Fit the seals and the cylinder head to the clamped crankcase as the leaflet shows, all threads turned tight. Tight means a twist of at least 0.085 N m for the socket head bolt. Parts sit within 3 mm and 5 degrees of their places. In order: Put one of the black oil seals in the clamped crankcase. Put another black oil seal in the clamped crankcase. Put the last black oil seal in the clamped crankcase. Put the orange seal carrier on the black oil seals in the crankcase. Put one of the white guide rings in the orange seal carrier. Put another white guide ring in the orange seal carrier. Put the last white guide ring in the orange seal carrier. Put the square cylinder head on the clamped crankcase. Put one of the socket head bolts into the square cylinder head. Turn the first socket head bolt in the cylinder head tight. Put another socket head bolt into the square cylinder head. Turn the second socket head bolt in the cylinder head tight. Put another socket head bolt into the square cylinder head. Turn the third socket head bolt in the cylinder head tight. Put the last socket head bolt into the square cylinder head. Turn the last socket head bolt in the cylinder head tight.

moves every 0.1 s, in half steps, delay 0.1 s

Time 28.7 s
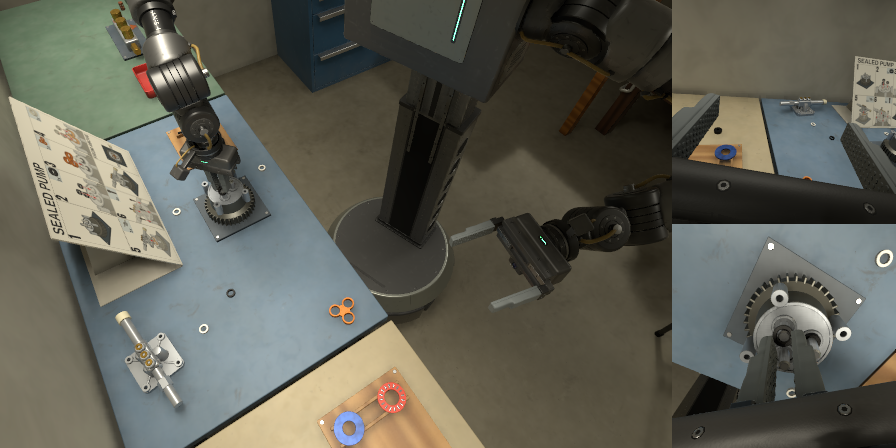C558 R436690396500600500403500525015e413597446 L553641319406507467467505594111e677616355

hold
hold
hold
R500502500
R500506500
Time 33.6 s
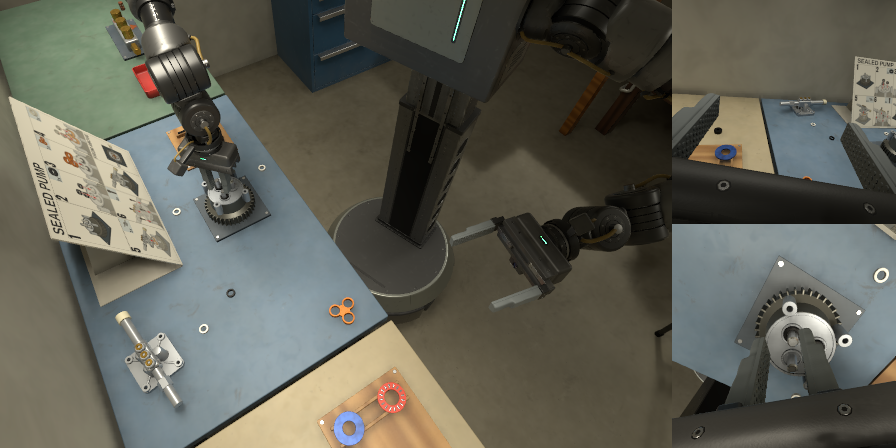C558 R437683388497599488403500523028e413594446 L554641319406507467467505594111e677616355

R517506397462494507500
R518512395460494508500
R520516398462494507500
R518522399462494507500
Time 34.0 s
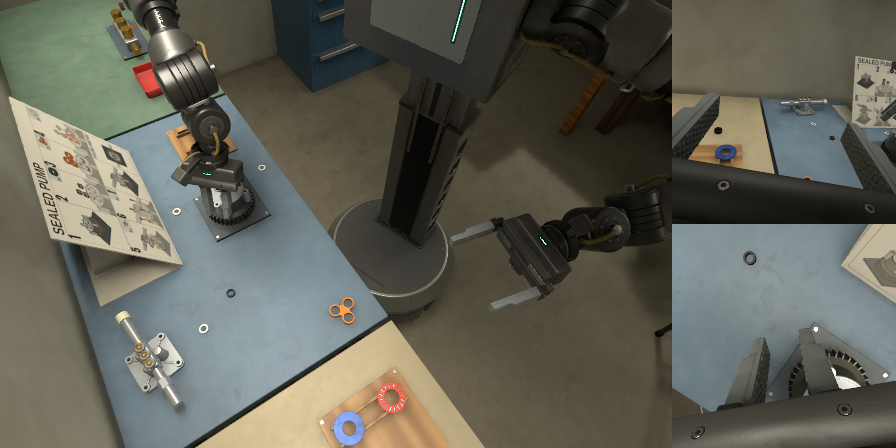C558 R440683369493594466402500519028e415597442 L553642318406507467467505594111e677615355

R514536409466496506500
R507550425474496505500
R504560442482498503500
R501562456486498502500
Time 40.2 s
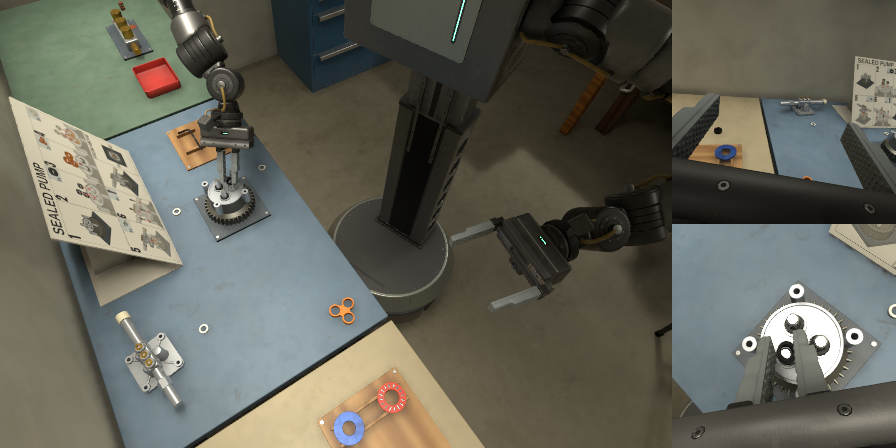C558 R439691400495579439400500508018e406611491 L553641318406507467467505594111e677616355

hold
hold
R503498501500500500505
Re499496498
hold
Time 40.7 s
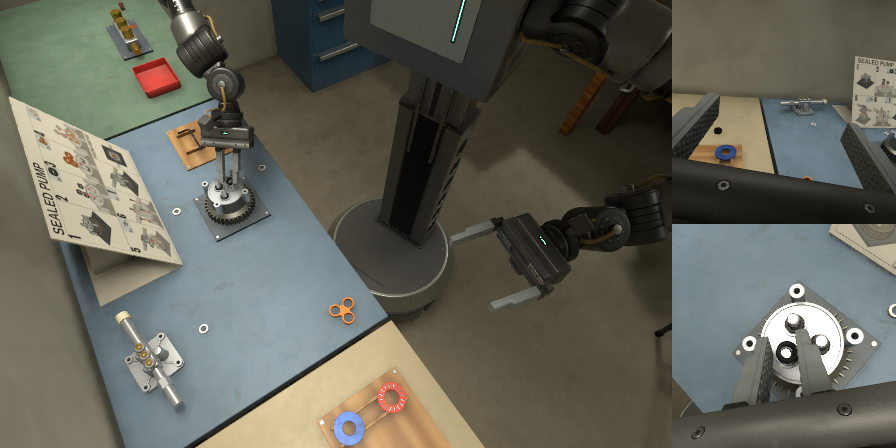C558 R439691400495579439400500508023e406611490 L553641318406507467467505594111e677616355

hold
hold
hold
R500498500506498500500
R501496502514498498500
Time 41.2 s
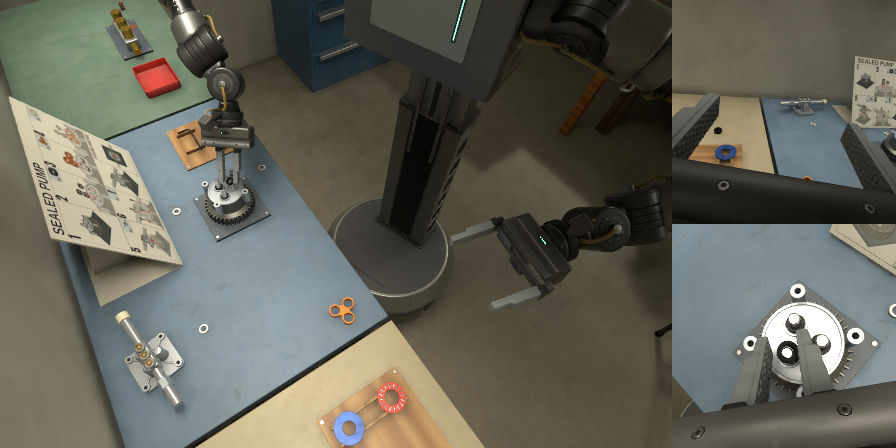C558 R439691401495580440400500508023e405610490 L553641319406507467467505594111e677616355

R501494502525500498500
R499496503533500497500
R499496503538500497500
R500498504542502497483e507450399
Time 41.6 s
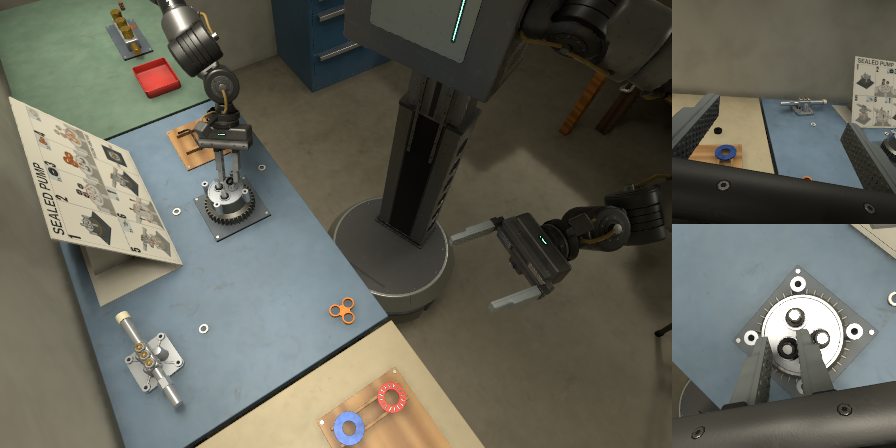C558 R439690401497589454400501507023e405605480 L553641318406507467467505594111e677616355

R500498504543502499500
R498498505543500499500
R500500504540500498500
R500500504538500497500
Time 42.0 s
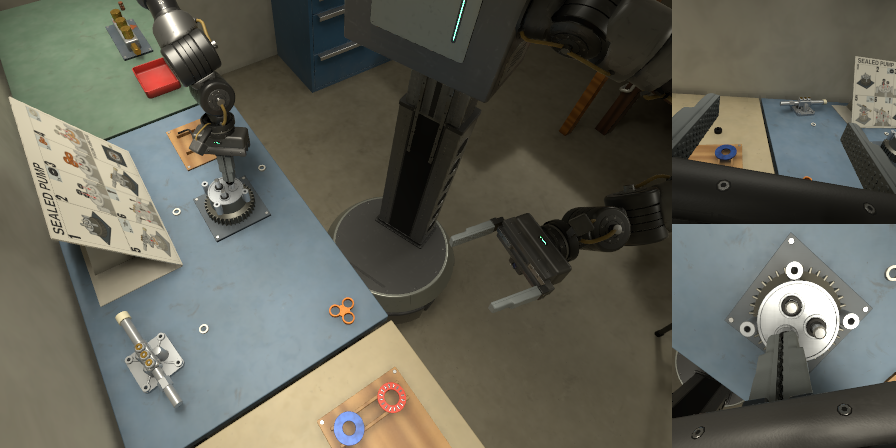C558 R439690402499599485400500508002e408595457 L553641318406507467467505594111e677616355

R500500504527500497500
R502500504519500499500
R501502502
R500504500
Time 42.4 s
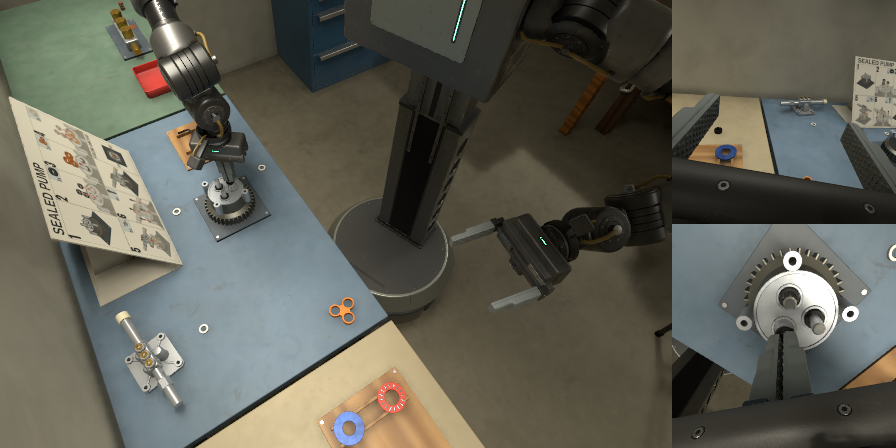C558 R439690403500600500400500508002e411594450 L553642318406507467467505594111e677616355

R498506501
R498508501
hold
R500504500
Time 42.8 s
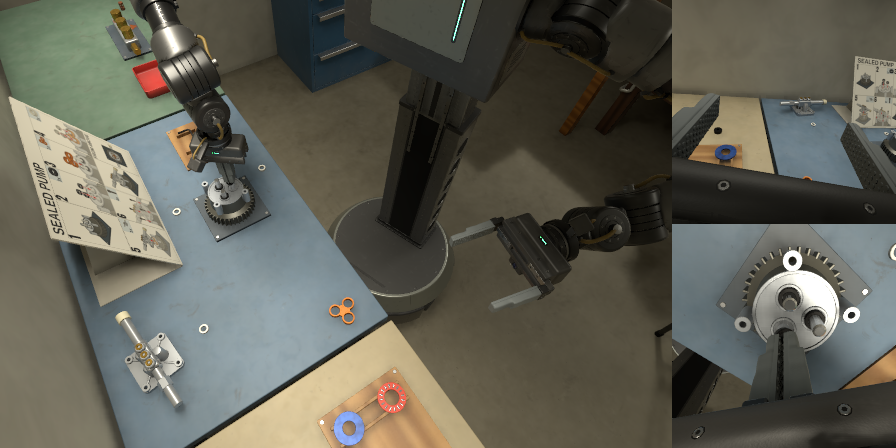C558 R439691403500600500400500508002e411594449 L553641319406507467467505594111e677616355

R501504502
R503504501
R503504503
hold
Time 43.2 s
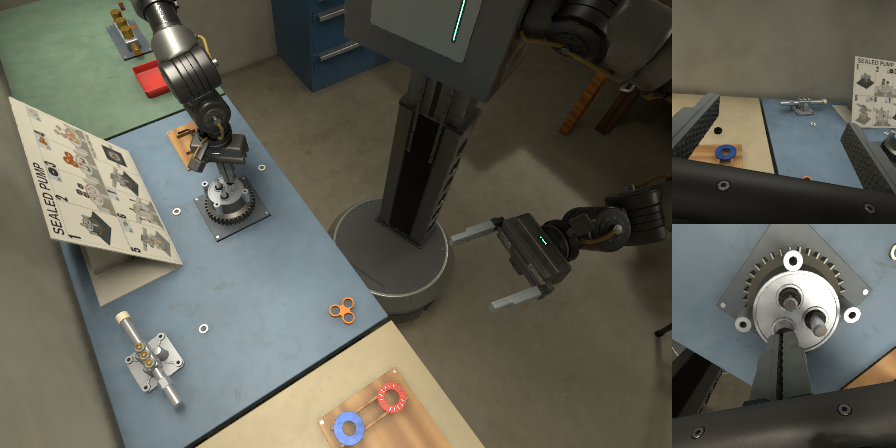C558 R439691403500600500400500508002e411594449 L553641318406507467467505594111e677616355

R505504502
R505502502
R503500503
R501496502
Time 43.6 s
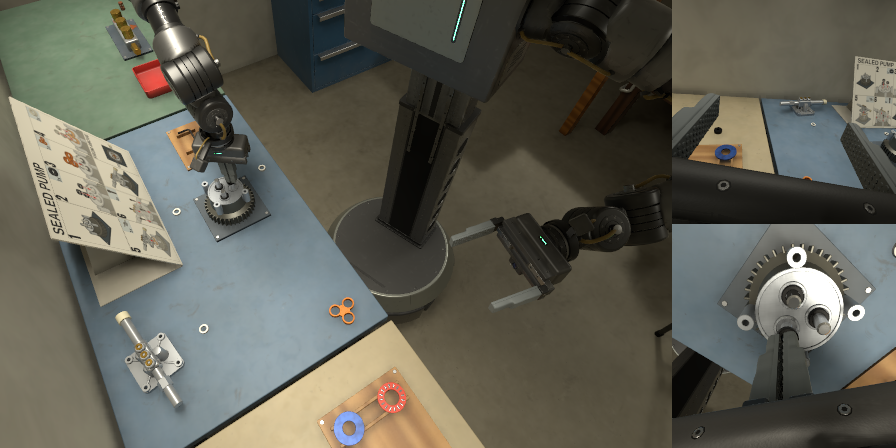C558 R440691403500600500400500508002e411595449 L553641318406507467467505594111e677616355

R496494500
R492494497500500500513
R494496496
hold
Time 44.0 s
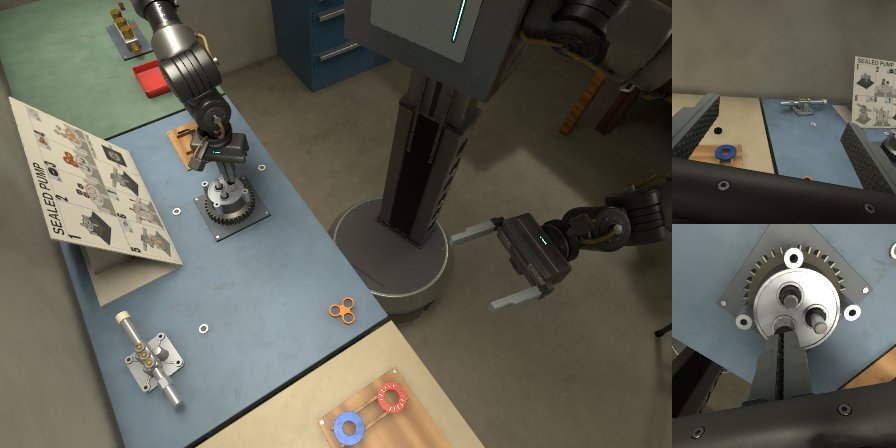C558 R439690403500600500400500508015e411594449 L553641319406507467467505594111e677616355

hold
hold
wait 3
R500508500
R500516500
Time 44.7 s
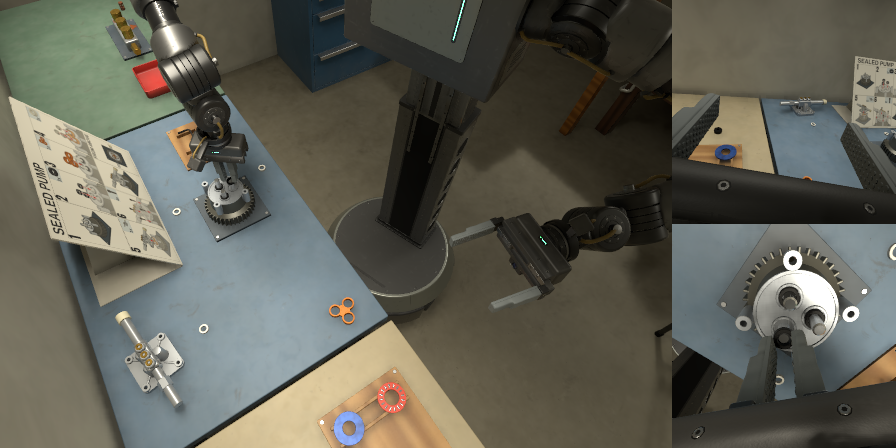C558 R439691402500600500400500508015e411594449 L553641318406507467467505594111e677616355

R501522502
R498522501
R498528501
R498530501
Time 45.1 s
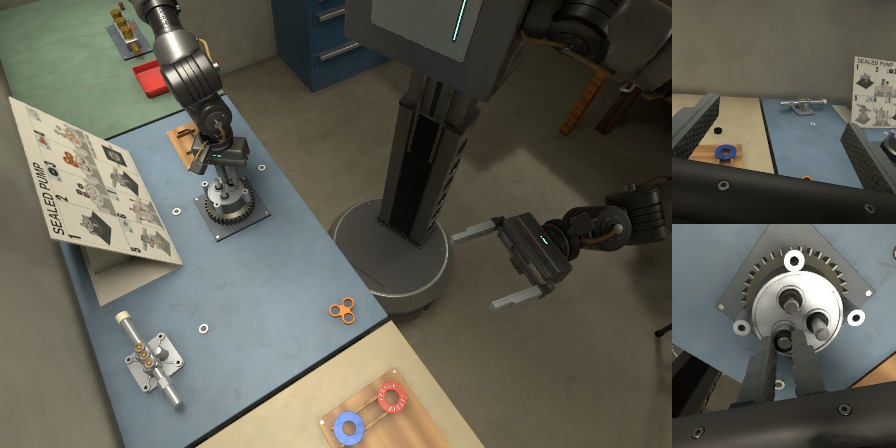C558 R439694403500600500400500508015e412597449 L554641319406507467467505594111e677616355

R498526501
R498522501
R498518501
R498518501
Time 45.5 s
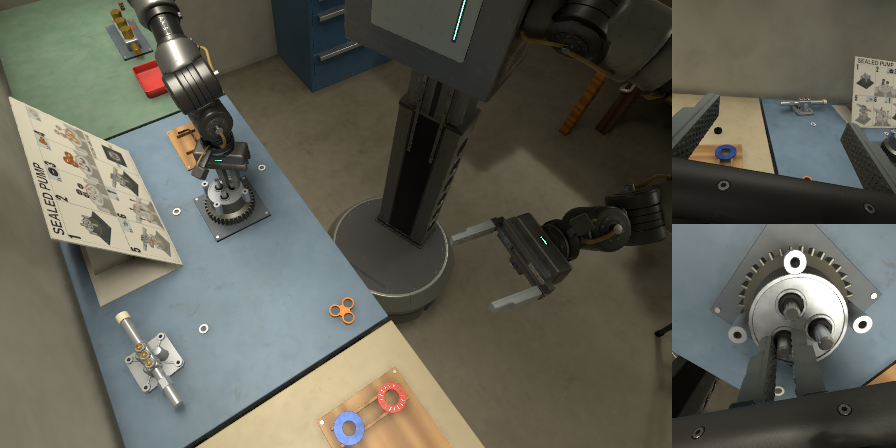C558 R439697403500600500400500508015e412599448 L554641319406507467467505594111e677616355

R498518501
R498520501
R498522501
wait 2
R498506501
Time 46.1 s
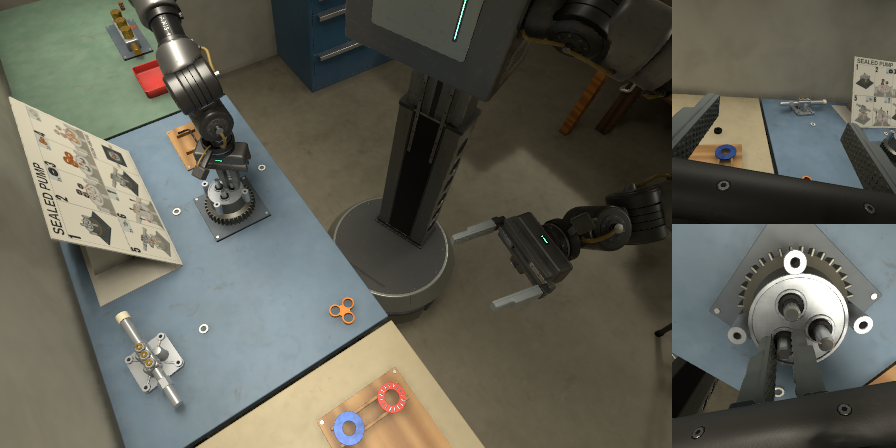C558 R439697403499600499400500508015e412599448 L554641319406507467467505594111e677616355

R498490501e499482498
R500466500e498470501
R507440495498500501521e497458503 Le502500504
R531432476489502500500e501460493 Le501502502
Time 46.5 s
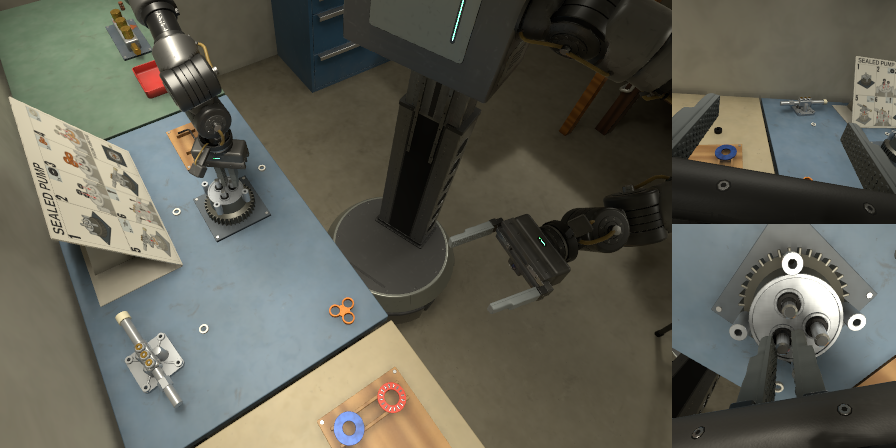C558 R439691402500600499400500508017e411594448 L553641318406507467467505594111e677616355

R557440454483502501500
R576458433479502502500
R587480424477502503500
R592496420477502501500
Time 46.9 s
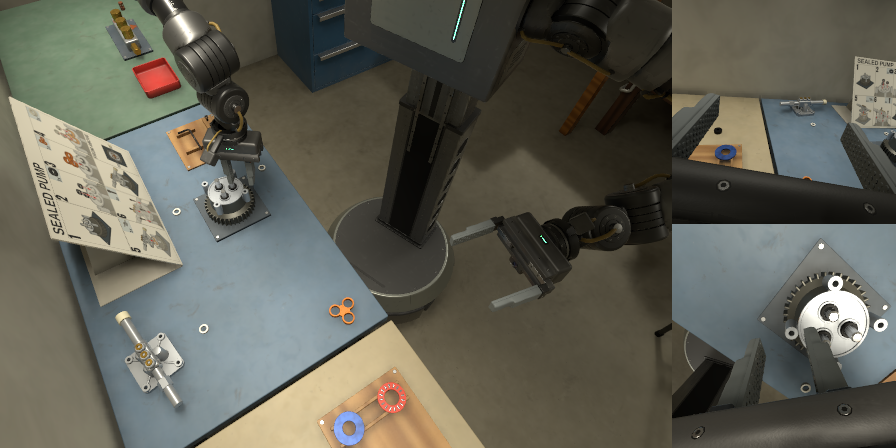C558 R454682390498599485400499509036e416590440 L553641319406507467467505594111e677616355

R593502422477502501500
R594504424477504503500
R594504424477504503500e562516420
R594506424477502501500e567516426
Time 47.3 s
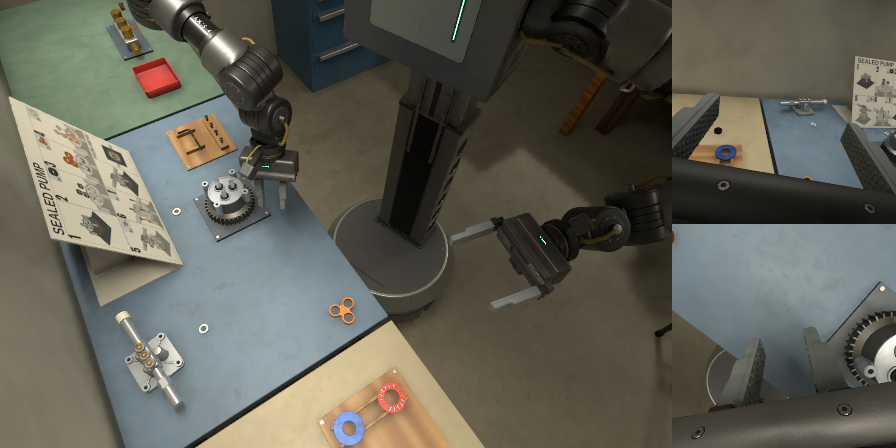C558 R473683374496595470401499512036e427594424 L553641319406507467467505594111e677616355

R591508422477502501500
R590510425477502503500
R590510425477502503500
R584514427477502503500
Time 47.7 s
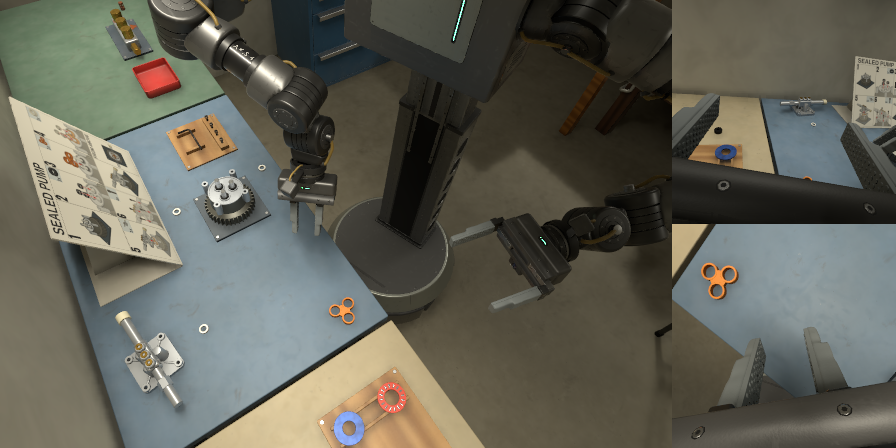C558 R491685358494589456401500513036e443599410 L553641318406507467467505594111e677616355

R577522431479502502500
R564534436482502503500
R550544444484502503500
R534550453486502502500
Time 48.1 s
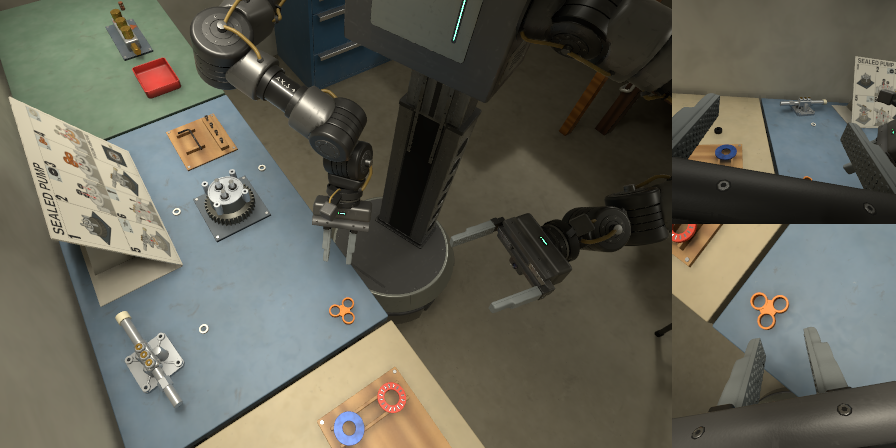C558 R506691345491583445401500515036e457608403 L554641318406507467467505594111e677616355

R524554459489502500500e535538492
R515556468492500501500
R507554475
R499546483496500502500
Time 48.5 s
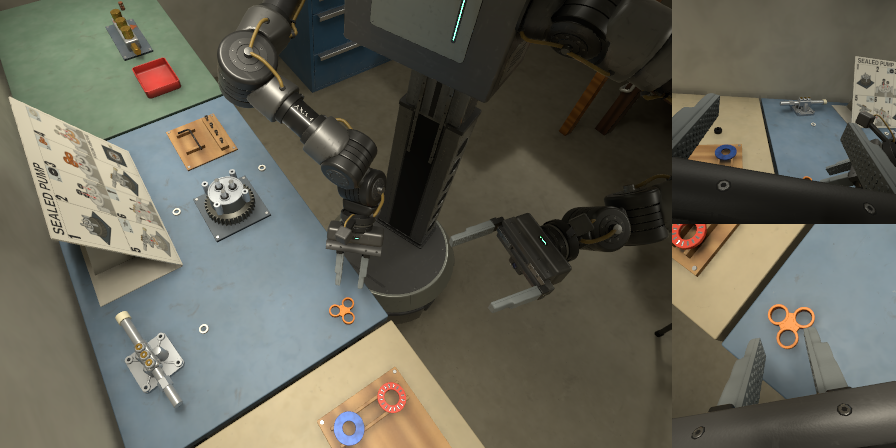C558 R510702338490579440401500516036e464616401 L553641318406507467467505594111e677616355

R497534488
R498520494
hold
hold
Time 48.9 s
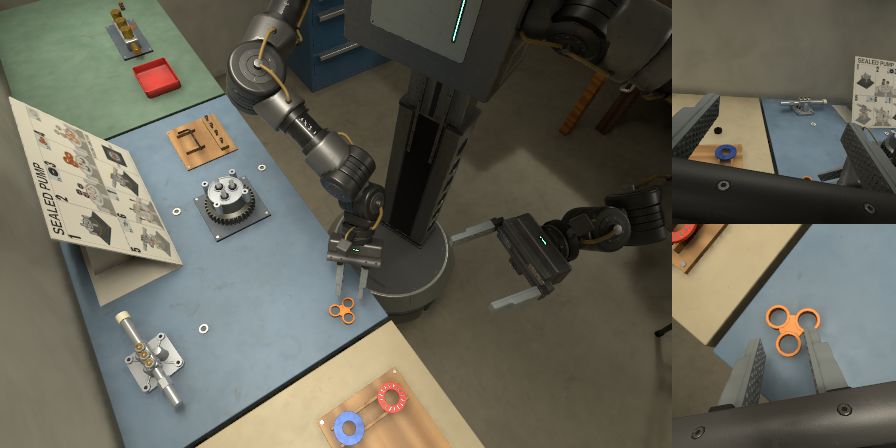C558 R510707336490579439401500516036e466619402 L553641318406507467467505594111e677616355

hold
R498500501
R498502501
R499512498
R498522494
R499532492e506530508
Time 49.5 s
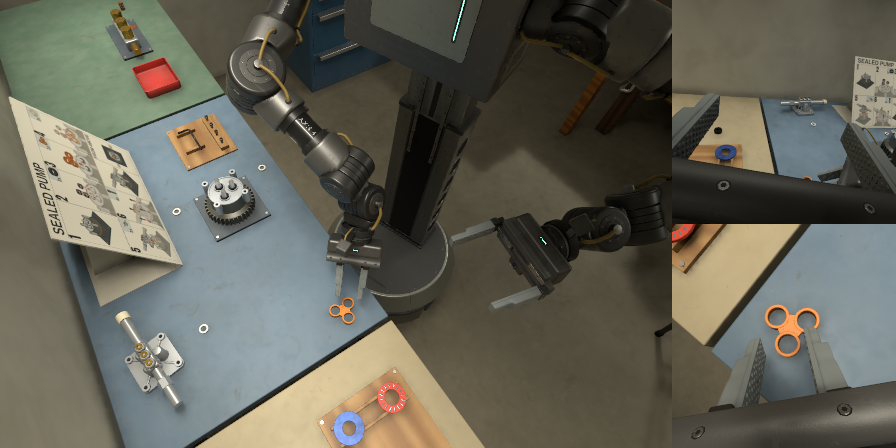C558 R509708336490579439401500516036e466620402 L553641318406507467467505594111e677616355

R498536490e504540514
R499532492
R498522494
hold
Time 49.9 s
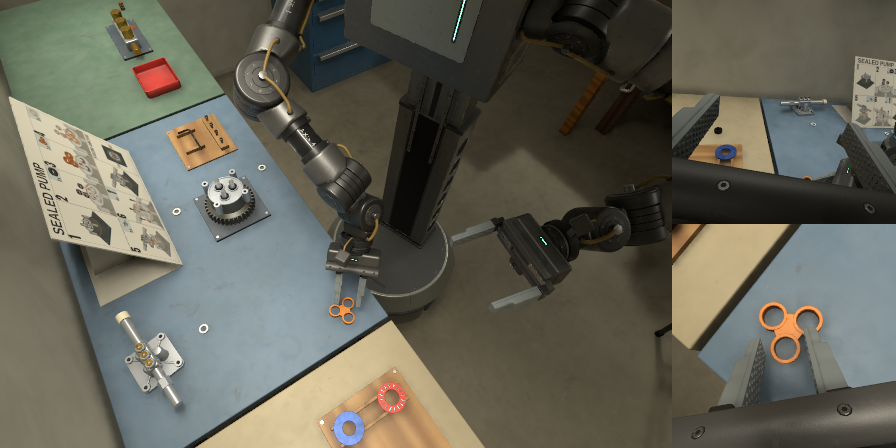C558 R509715334490579439401500516036e468626404 L553641318406507467467505594111e677616355

hold
R500500500
R499500498500500500483
hold
hold
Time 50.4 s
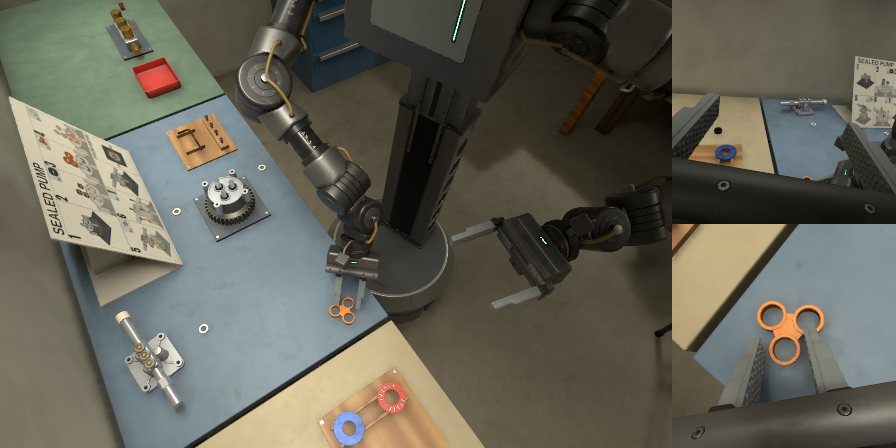C558 R509715333490579439401500516036e468626404 L553641318406507467467505594111e677616355

hold
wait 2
R499498503500500500492
R496484506
R491466508
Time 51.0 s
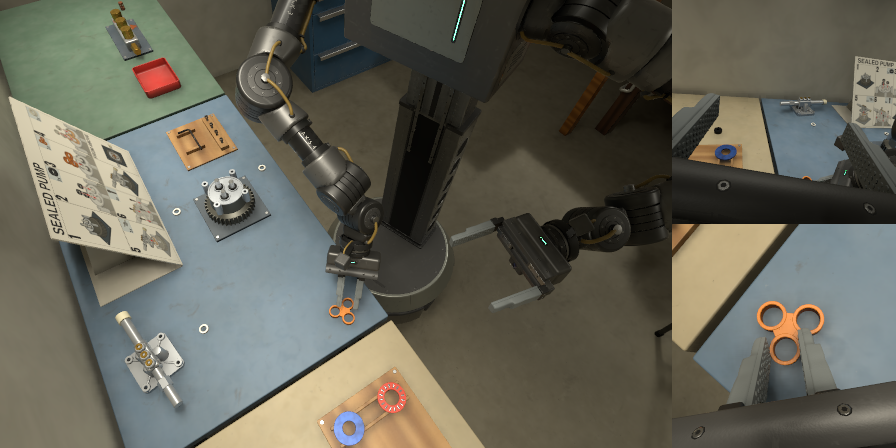C558 R509715334490579439401499516026e467626404 L553641318406507467467505594111e677616355

R483442516500502500500
R475424524500504500500
R465412534500506500500
R455410543500506500500
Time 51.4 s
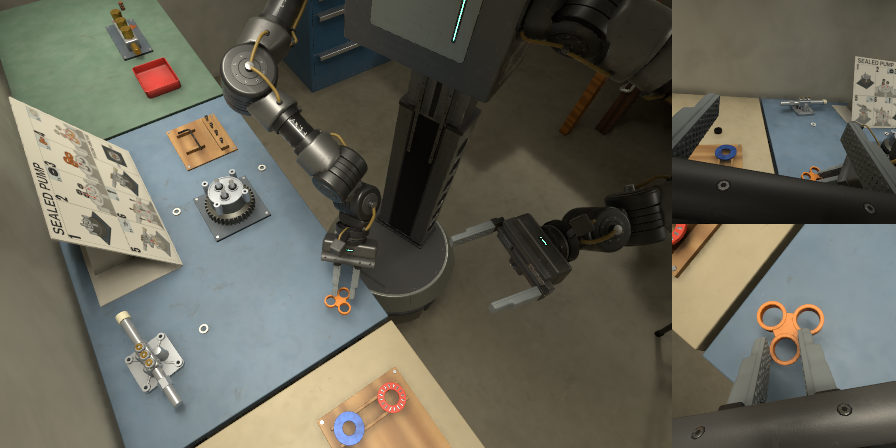C558 R505703337489579439402500517026e458618405 L553641318406507467467505594111e677616355

R444418552500508500500
R436430560500512500500e443452520
R428446567500514500500
R422458572501516502500e449452524
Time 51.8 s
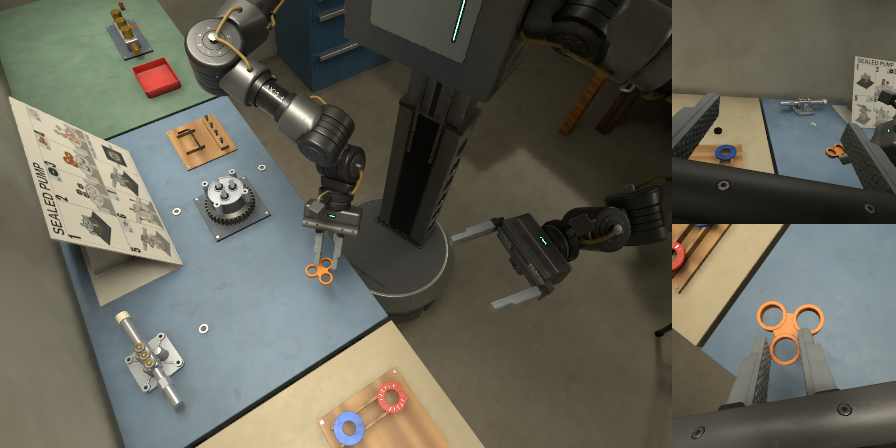C558 R495688347486578439403500522026e449611408 L553641318406507467467505594111e677616355

R420472577503518501500e455442521
R416482579503518501500e461430521
R415486582502518499500e462426527
R413488582500518500500e461434532
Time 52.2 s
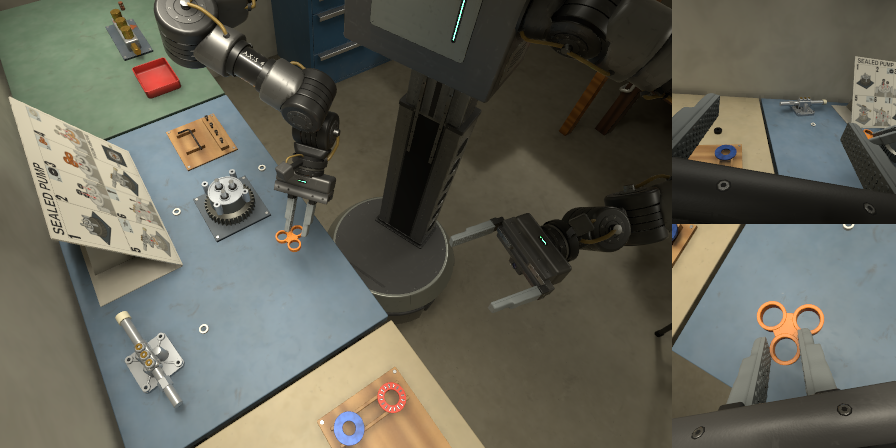C558 R477681364479578442406500534026e436596415 L553642318406507467467505594111e677616355

R415490582500518500500e459454541
R413492582503518501500
R413492582503518501500
R417494581500518500500
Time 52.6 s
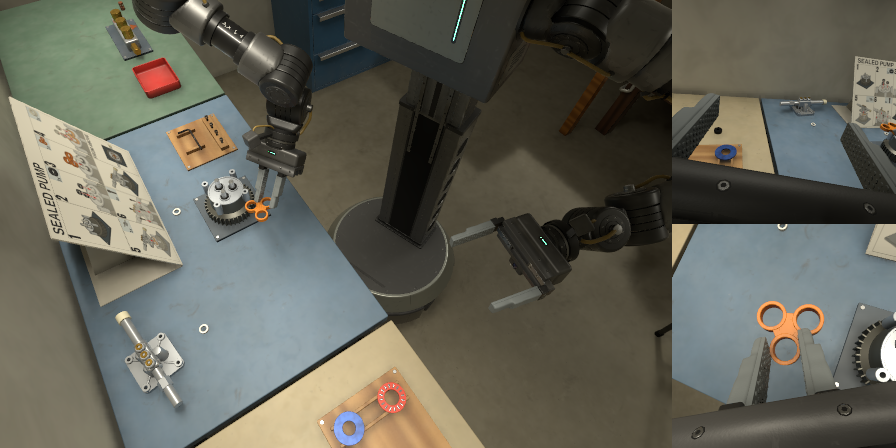C558 R460679381472579445411500546026e426589425 L553641318406507467467505594111e677616355

R422502577500516500500
R426510572500516500500
R435528562500516500500
R447542550501514502500
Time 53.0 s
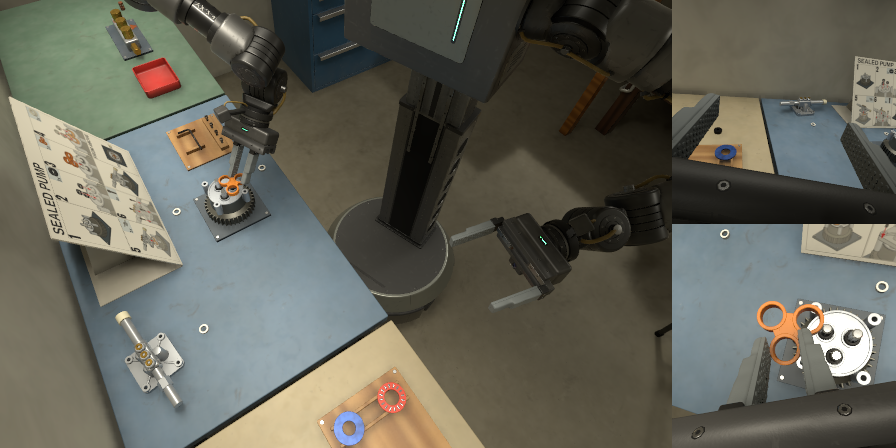C558 R446679394466579448416500555026e417590438 L553641318406507467467505594111e677616355

R467544529501508502500
R486536513500504500500
R497520503
hold
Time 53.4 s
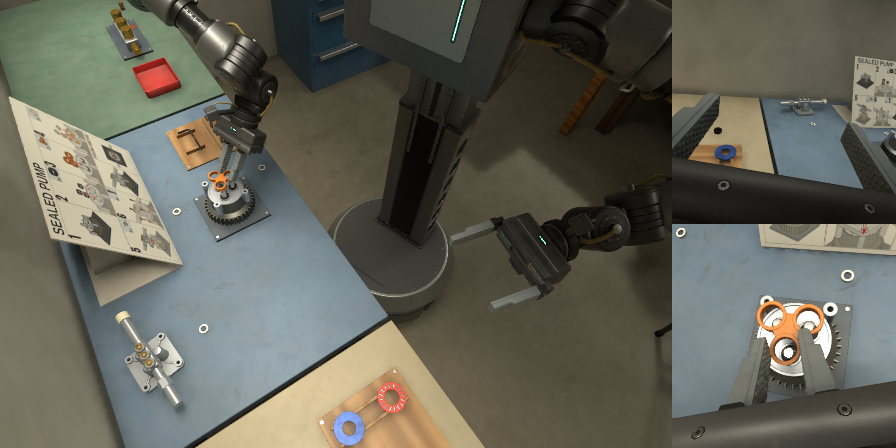C558 R438687401463579451420500560026e411599450 L553641319406507467467505594111e677616355

hold
hold
hold
R500502500500502500500
R501504502500504500500
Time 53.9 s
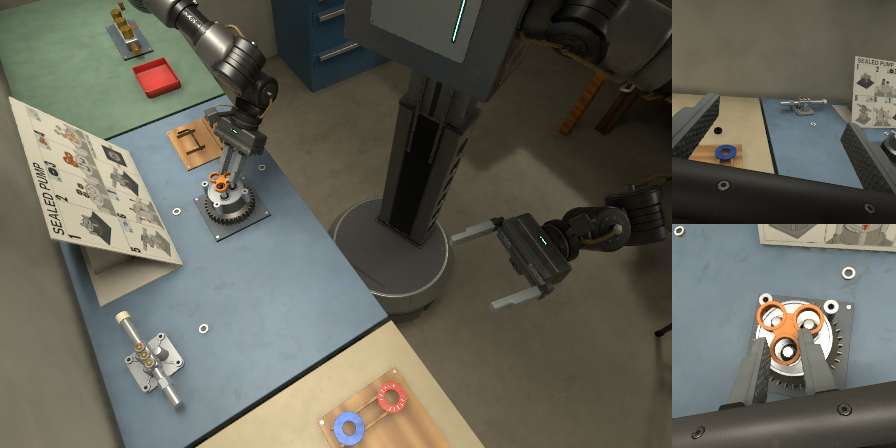C558 R438688401463579451420500560026e411600451 L553641318406507467467505594111e677616355

R501514502500504500500
R500524500
R500532500
R500528500500500500500
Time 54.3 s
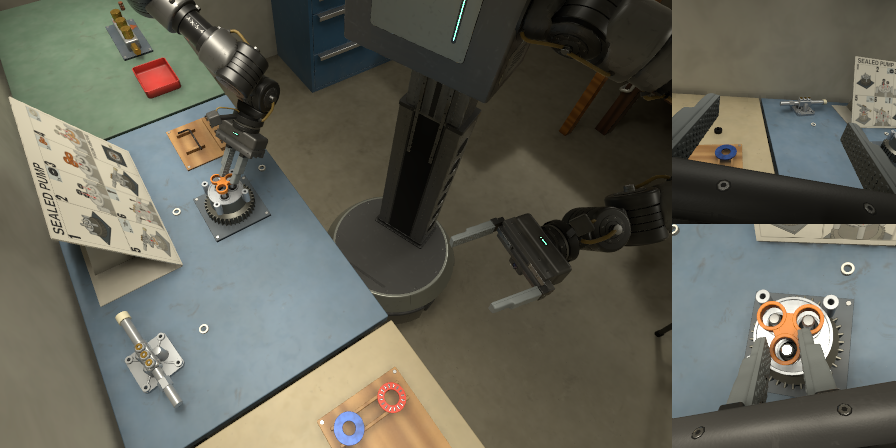C558 R439691402462579452422500562026e412602450 L554642318406507467467505594111e677616355

R501518502
hold
R500500500
hold
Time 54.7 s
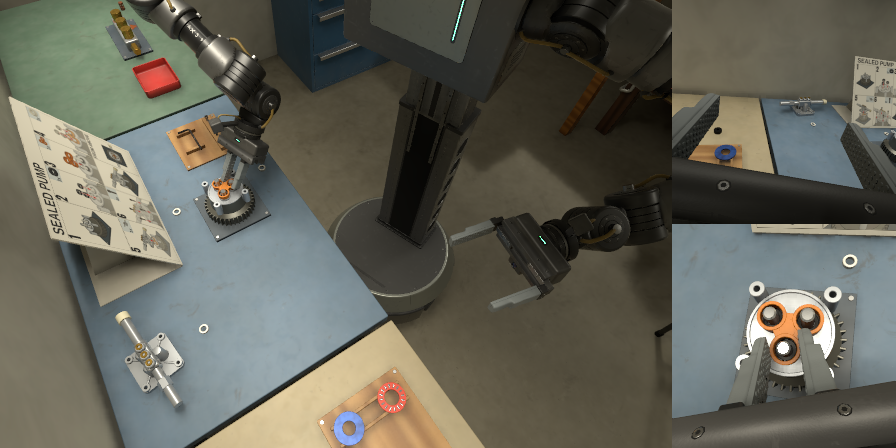C558 R439695402462579452422500562026e411606452 L553641319406507467467505594111e677616355

hold
hold
hold
R500502500
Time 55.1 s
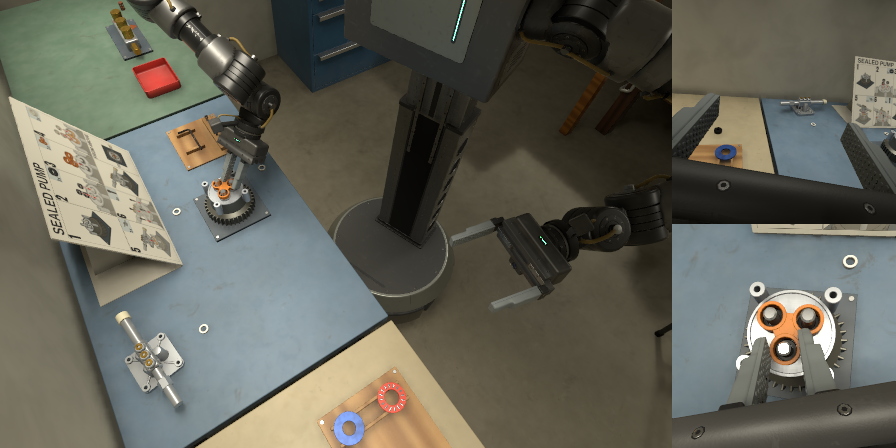C558 R438695402462579452422500562026e411606452 L553641318406507467467505594111e677616355

hold
R500504500
hold
hold
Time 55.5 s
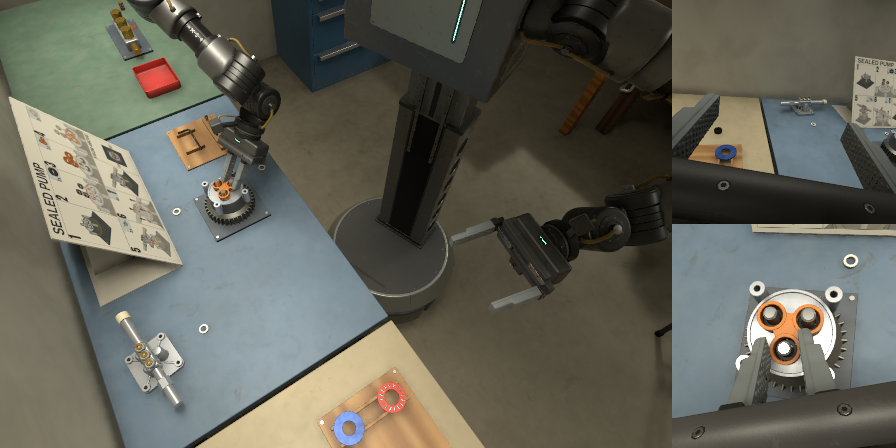C558 R438695401462579452422500562026e411607453 L553641318406507467467505594111e677616355

hold
R502500499
R503500501
R501500502
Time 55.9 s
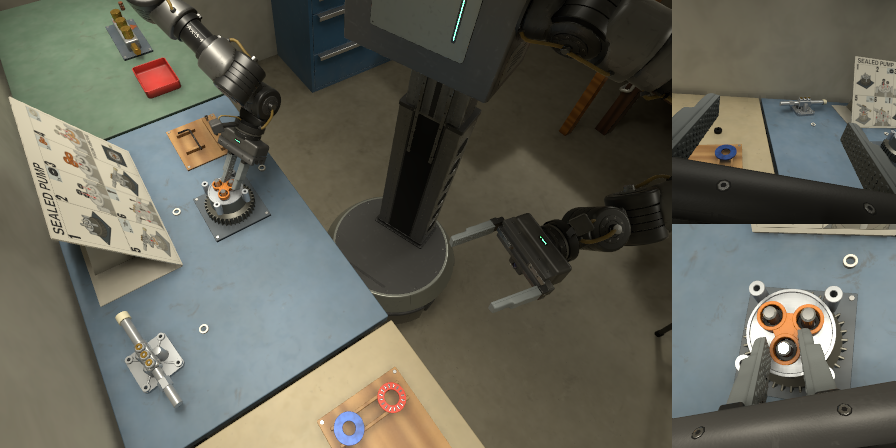C558 R439695402461579452422500562026e411607452 L553641318406507467467505594111e677616355

hold
R498500501
hold
R497502499
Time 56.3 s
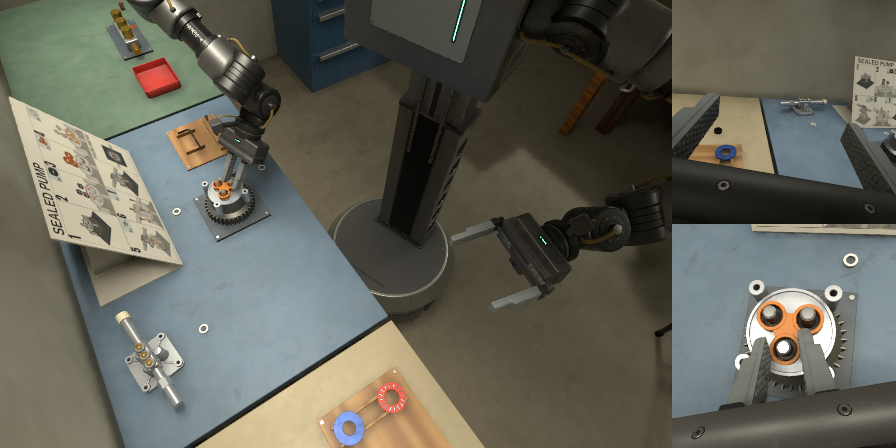C558 R438695402462579452422500562026e411607453 L553641319406507467467505594111e677616355

R499502498
R501502497
R502502499
R500502500
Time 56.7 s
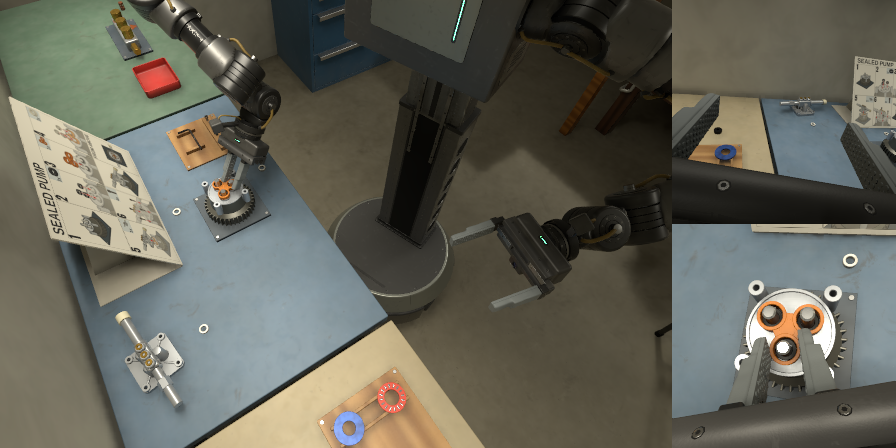C558 R438695402461579452422500562026e411607452 L553641319406507467467505594111e677616355

hold
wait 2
R500504500
hold
hold
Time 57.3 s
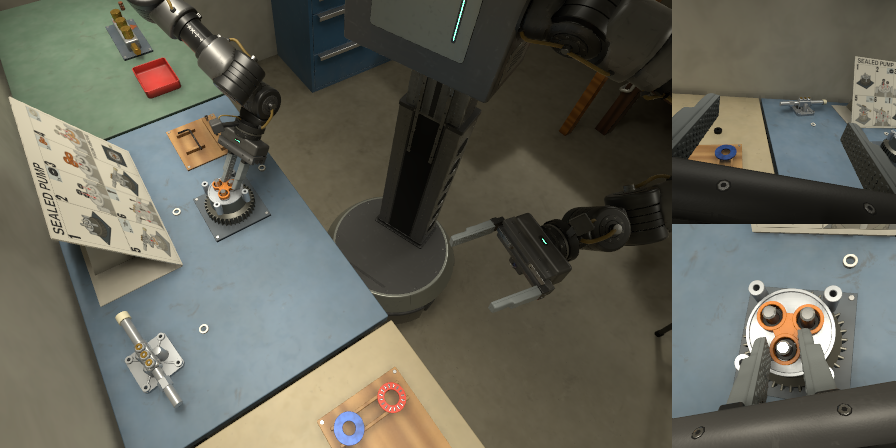C558 R438695402461578451422500562026e411607453 L554641319406507467467505594111e677616355

R500502500
hold
R502500499
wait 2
R499500498
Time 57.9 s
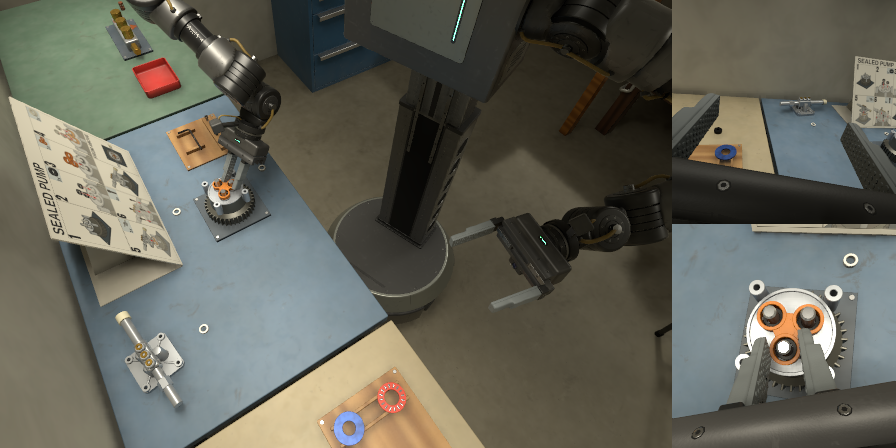C558 R439695402462579452422500562026e411607452 L553641318406507467467505594111e677616355

R497502499
hold
R499502503
R500502504
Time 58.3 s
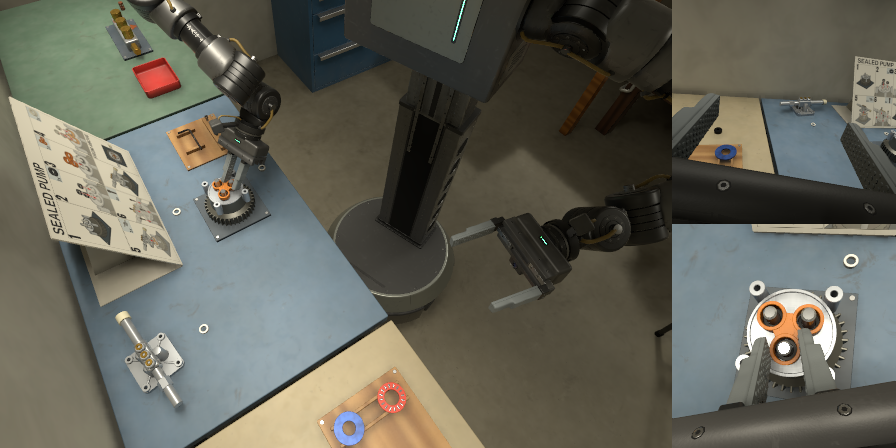C558 R438695401462579452422500562026e411607453 L554641319406507467467505594111e677616355

R501502502
R503502501
R502502499
R499500498
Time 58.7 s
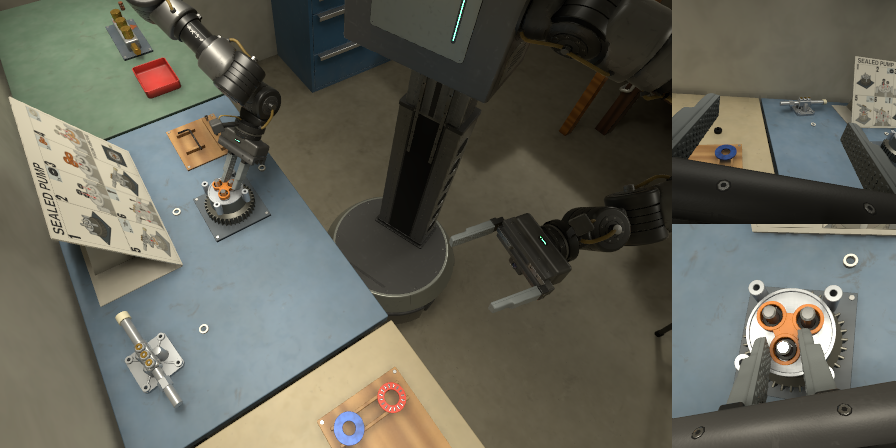C558 R439695402461578452422500562026e411607452 L553641319406507467467505594111e677616355

hold
R498500501
hold
R501500502
